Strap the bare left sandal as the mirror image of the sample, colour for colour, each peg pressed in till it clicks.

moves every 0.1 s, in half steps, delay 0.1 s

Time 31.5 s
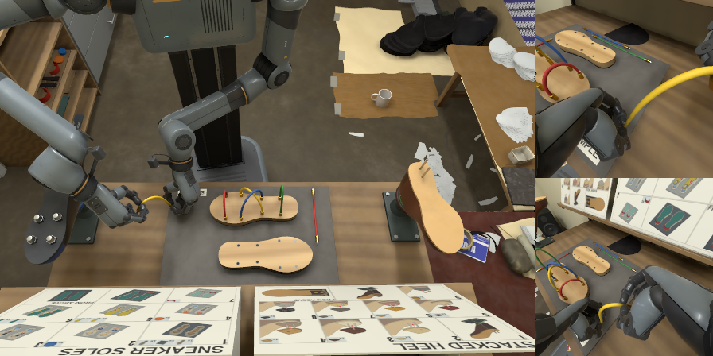C561 R430713348542579544541526413000t517536608i524552610m506545564r486543557e342629405 L440744362442578478426461555000t517462607i524449609m506456569r487460561e511698451

R564516472507504493500 L546438472496508501500m500500497r500499497e579494449
R582522464509504491500 L568430462494512502500t503486493m500500497e593488451
R593526461510506490500t501508496 L586430456494514502500m500499498e585484472
R597526464510506490500 L598438455492516503500m500499498r500499499e582484491
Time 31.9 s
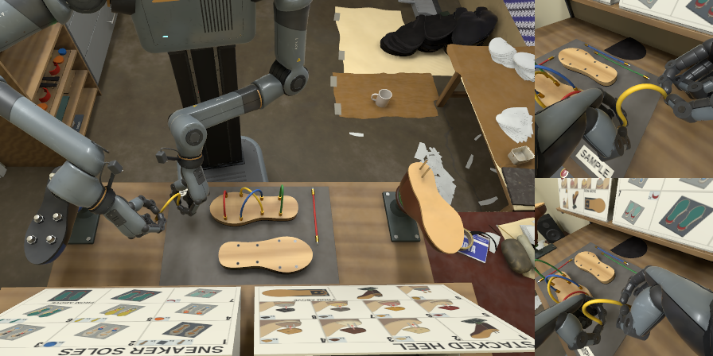C561 R444717342547574547541529414000t517536608i524552610m506545564r486543557e348640397 L450731356440577479430462560000t517462607i524449609m506456565r487459558e525697443

R595526465509506489500t501510495i499491494 L604450456492516503500i499513491e583480500
R596528466509506489500t502511494i499490493 L612468458491516501500r500499499e586474508
R599528467509506489500t502512493i499489492 L617484461490516502500e586468515
R599528470509506489500t502514493i499487492 L619502465491516504500r500499500e583464524
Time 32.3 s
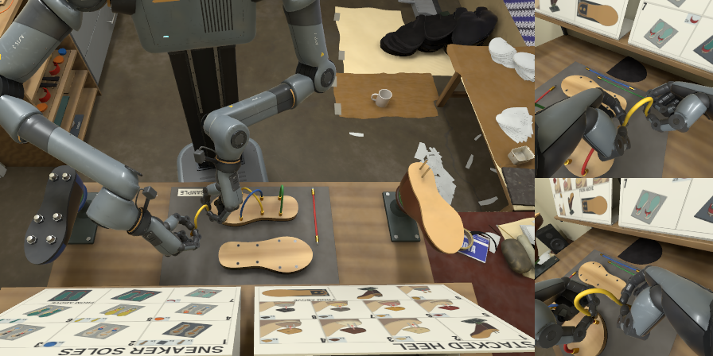C561 R465722335555566552540533415000t517536608i524552609m506545564r486543557e363655386 L472720347437575481438465571000t517462608i524449609m506455563r487458557e544692443

R599528470509508489500t502515492i499486491 L618516470492516506500e577460526
R597530471508508487500 L618532476491516504500e569458525
R595532475506506488500 L611546480492514503500e558460520
R586532476506506491500 L596554486495510503500
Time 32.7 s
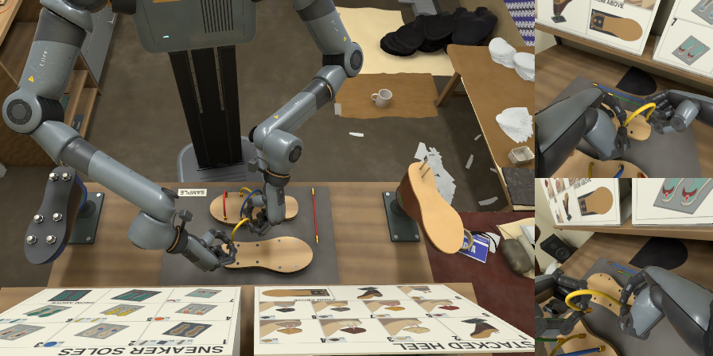C561 R488728328563556555540537416000t517536608i524552609m506545564r486543557e382665379 L498723340432572485449469580000t517462608i524449609m506455563r486457557e561683448

R571532479506506491500 L576554490495508503500
R545526488 L548544495
R523520494500502497500 L524530500497502500500
R508510497t502513493i499488492m500500499r500500499 L508516501
